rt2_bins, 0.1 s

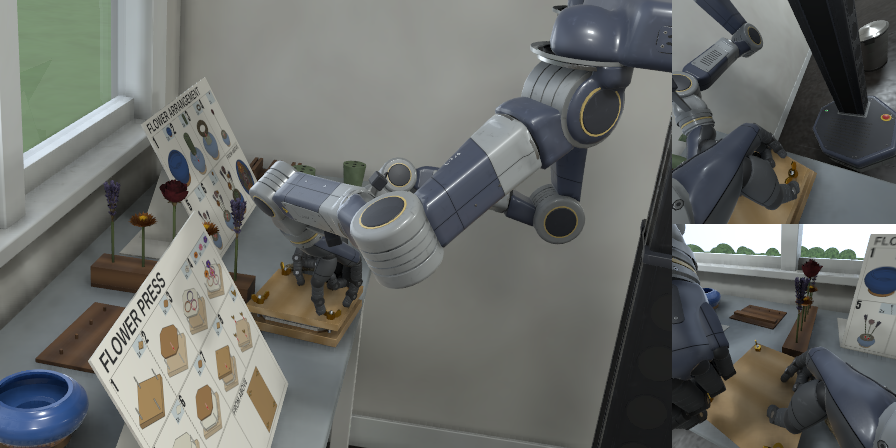R 452 21 58, -9 56 -82, 99 17 1, 23, tips 17 20 125, 16 73 125, 6 44 74, -10 40 66, -22 39 60. L 392 118 71, 0 0 -100, 59 81 0, 23, tips 15 -21 125, 15 -74 125, 6 -44 74, -10 -40 66, -21 -39 60. Base. Camera 72 1392 730, 23 -90 -37, -96 -28 9

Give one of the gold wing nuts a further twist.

0 128 128 127 128 128 128 192 128 128 128 128 128 128 128 128 128 128 128 128 128 128 128 128 128 128 128 128 128 194 128 128 128 128 128 128 128 128 128 128 128 128 128 128 128 128 128 128
